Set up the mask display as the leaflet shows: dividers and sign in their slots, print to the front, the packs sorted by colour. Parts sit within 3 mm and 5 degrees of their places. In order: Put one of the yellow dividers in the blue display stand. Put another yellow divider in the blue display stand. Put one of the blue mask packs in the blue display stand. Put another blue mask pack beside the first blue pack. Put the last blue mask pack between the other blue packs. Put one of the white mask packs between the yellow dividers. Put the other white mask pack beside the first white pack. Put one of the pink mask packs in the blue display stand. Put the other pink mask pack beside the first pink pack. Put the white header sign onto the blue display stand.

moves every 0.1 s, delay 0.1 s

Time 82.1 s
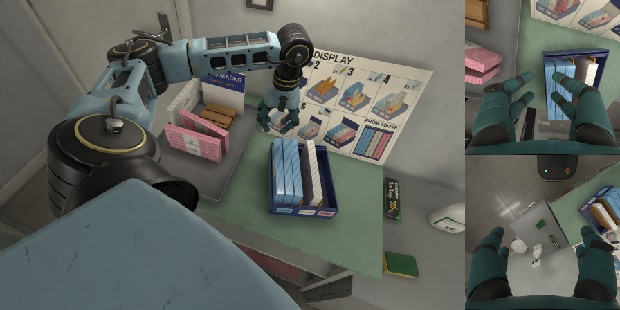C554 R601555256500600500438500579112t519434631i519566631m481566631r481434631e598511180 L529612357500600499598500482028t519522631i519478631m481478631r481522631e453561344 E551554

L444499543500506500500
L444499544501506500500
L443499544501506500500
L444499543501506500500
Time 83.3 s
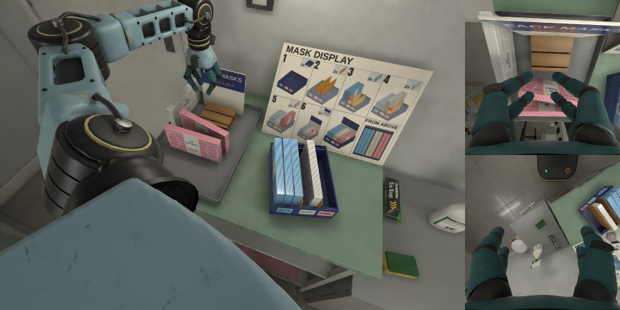C554 R601555256500600500438500579112t519434631i519566631m481566631r481434631e598511180 L476613400500600499593499463028t519522631i519478631m481478631r481522631e433550337 E551554

L453517536
L461522529
L475518518
hold
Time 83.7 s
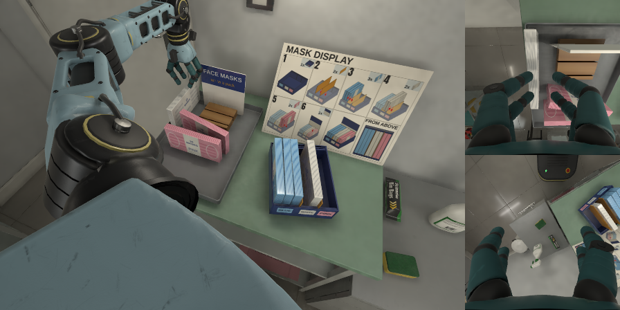C554 R601555256500600500438500579112t519434631i519566631m481566631r481434631e598511180 L461618413501600499592499461028t519522631i519478631m481478631r481522631e439554340 E551554

hold
hold
hold
hold
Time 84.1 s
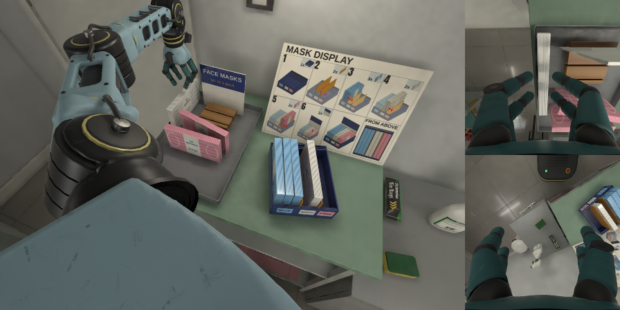C554 R601555256500600500438500579112t519434631i519566631m481566631r481434631e598511180 L457620416501600500592499461028t519522631i519478631m481478631r481522631e441556341 E551554

hold
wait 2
L501499497
hold
hold
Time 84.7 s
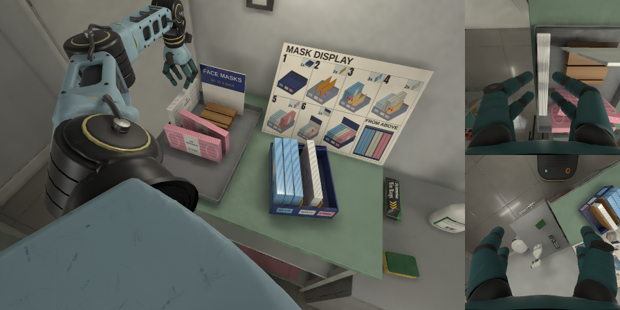C554 R601555256500600500438500579112t519434631i519566631m481566631r481434631e598511180 L458621416500600500592500461028t519522631i519478631m481478631r481522631e441556341 E551554

hold
hold
L500508498
L500518498500499500500
L500524498
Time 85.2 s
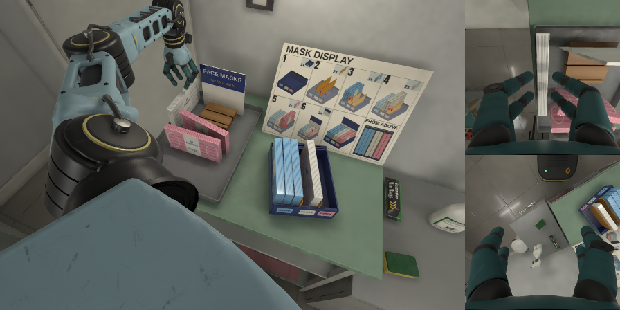C554 R601555256500600500438500579112t519434631i519566631m481566631r481434631e598511180 L458621415500600500592500461028t519522631i519478631m481478631r481522631e441556341 E551554

L500524498
L500516498
L500508498
hold
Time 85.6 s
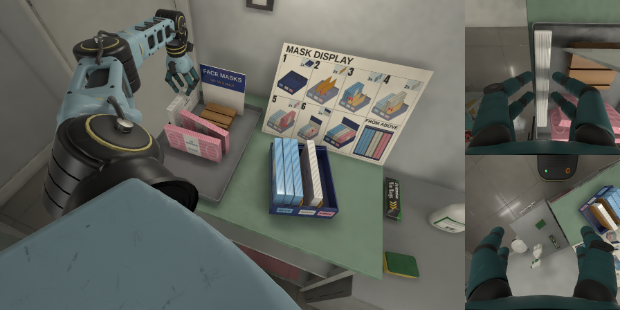C554 R601555256500600500438500579112t519434631i519566631m481566631r481434631e598511180 L458629415500600500592500461028t519522631i519478631m481478631r481522631e443559341 E551554

L499500498t500496500i500504500m500504500r500495500
hold
Lt500496500i500504500m500504500
Lt500496500i500504500m500504500r500495500
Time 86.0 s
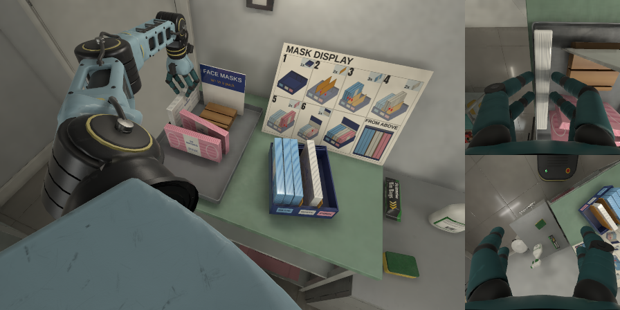C554 R601555256500600500438500579112t519434631i519566631m481566631r481434631e598511180 L458629415500600500592500461023t519520631i519480631m481480631r481519631e443559341 E551554

Lt500496500i500504500m500504500r500500501
Lt500499500i500501500m500501500r500498500
Lt500497498i500507497m500507497r500492497
Lt500492497i500513495m500513495r500485494
Lt500490496i500516494m500516494r500483493
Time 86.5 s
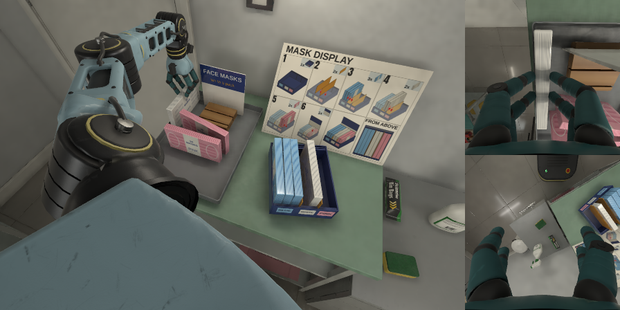C554 R601555256500600500438500579112t519434631i519566631m481566631r481434631e598511180 L458630415500600500592500461018t519517630i519483630m481483631r481516631e443559341 E551554

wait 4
L500498498
hold
hold
hold
L499479498
L499459498
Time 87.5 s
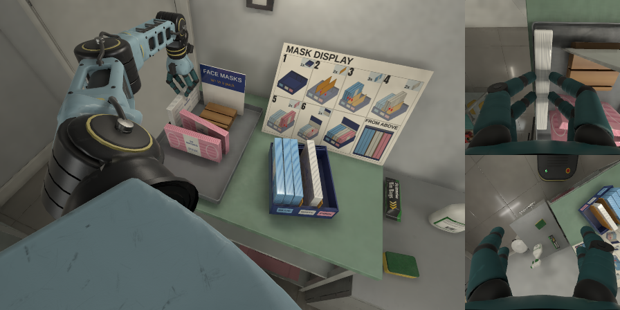C554 R601555256500600500438500579112t519434631i519566631m481566631r481434631e598511180 L458629415500600500592500461017t519516630i519483630m481483631r481516631e443559341 E551554

L499439498
L500431495
L502430486500499500500
L503436474500497500500
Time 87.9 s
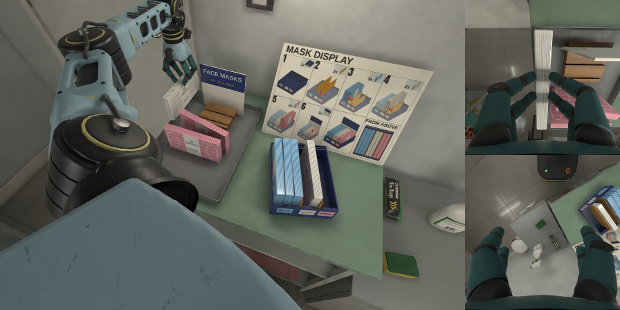C554 R601555256500600500438500579112t519434631i519566631m481566631r481434631e598511180 L458612415500600501592500461017t519516630i519483630m481483631r481516631e438552340 E551554

L505450457500496500500
L507467442499496500500e454468469
L515482432498495500500
L524493429498495499500
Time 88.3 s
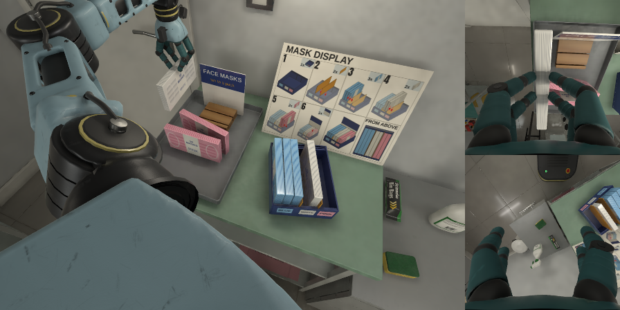C554 R601555256500600500438500579112t519434631i519566631m481566631r481434631e598511180 L460596403499600502594501465017t519516630i519483630m481483631r481516631e424542331 E551554

L536499433498495499500
L546501440498495499500
L553501446498495499500
L558500451498495499500
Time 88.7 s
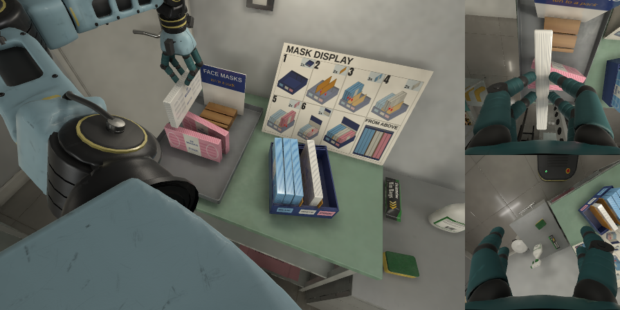C554 R602555256500600500438500579112t519434631i519566631m481566631r481434631e598511181 L469595385499600502595501469017t519516630i519483630m481483631r481516631e419537326 E551554

L561500455498495499500
L563500458499495499500
L565500460499495500500
L566500462499495500500
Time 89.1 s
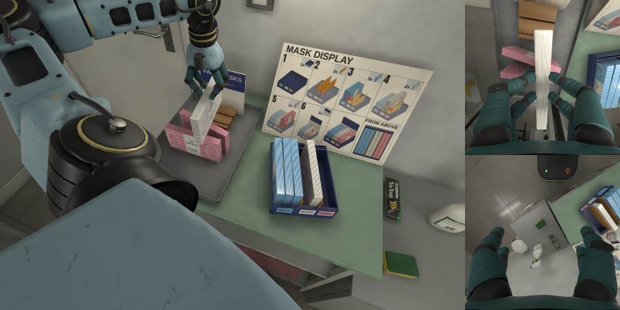C554 R601555256500600500438500579112t519434631i519566631m481566631r481434631e598511180 L487596371499600501597501475017t519516630i519483630m481483631r481516631e422540330 E551554

L567500464499495499500
L567500465500495499500e550530528
L566500464500495499500
L566499464500495499500
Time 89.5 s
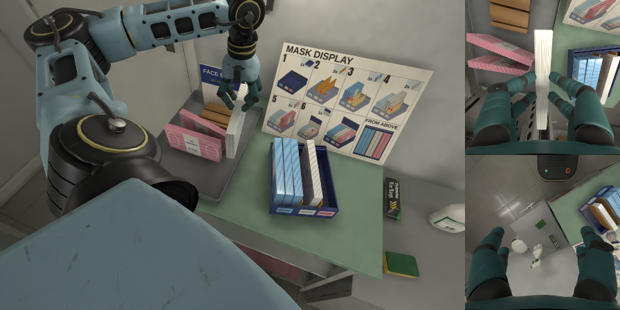C554 R601555256500600500438500579112t519434631i519566631m481566631r481434631e598511180 L508596359499600500598501480017t519516630i519483630m481483631r481516631e435549339 E551554

L566499464500496499500
L566500465500496500500
L566501465500495500500
L565504465500495500500e566510503
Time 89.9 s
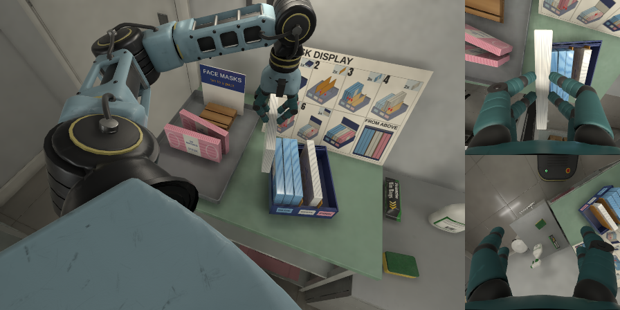C554 R601555256500600500438500579112t519434631i519566631m481566631r481434631e598511180 L529596348499600500599501485017t519516630i519483630m481483631r481516631e454558345 E551554

L558510468501496499500e558505499
L548515474501497499500e546502497
L531514482e529505496
Le516504497
